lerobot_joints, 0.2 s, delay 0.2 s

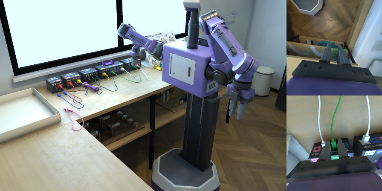R joints 135 54 -101 99 97 -66 -48, -72 -717 74, 0 -20 -98, 100 2 0, 25. L joints 160 -14 -57 114 49 -81 -42, 330 486 277, 0 0 -100, 0 100 0, 24. Torso joints 683. Base. Camera 1181 923 801, -57 -69 -45, -77 64 0
{"right_j1.pos": 134.6, "right_j2.pos": 53.8, "right_j3.pos": -101.4, "right_j4.pos": 98.5, "right_j5.pos": 97.0, "right_j6.pos": -66.4, "right_j7.pos": -48.3, "right_grip.pos": 26, "left_j1.pos": 160.3, "left_j2.pos": -13.7, "left_j3.pos": -57.0, "left_j4.pos": 113.9, "left_j5.pos": 48.8, "left_j6.pos": -81.2, "left_j7.pos": -41.6, "left_grip.pos": 25, "t1.pos": 682.9, "forward.pos": 0.0, "left.pos": 0.0, "turn_left.pos": 0.0}

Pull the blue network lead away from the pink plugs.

{"right_j1.pos": 131.0, "right_j2.pos": 38.3, "right_j3.pos": -95.6, "right_j4.pos": 111.8, "right_j5.pos": 95.3, "right_j6.pos": -66.8, "right_j7.pos": -54.8, "right_grip.pos": 26, "left_j1.pos": 160.3, "left_j2.pos": -13.7, "left_j3.pos": -56.9, "left_j4.pos": 114.0, "left_j5.pos": 48.8, "left_j6.pos": -81.1, "left_j7.pos": -41.6, "left_grip.pos": 25, "t1.pos": 683.3, "forward.pos": 0.0, "left.pos": 0.0, "turn_left.pos": 0.0}
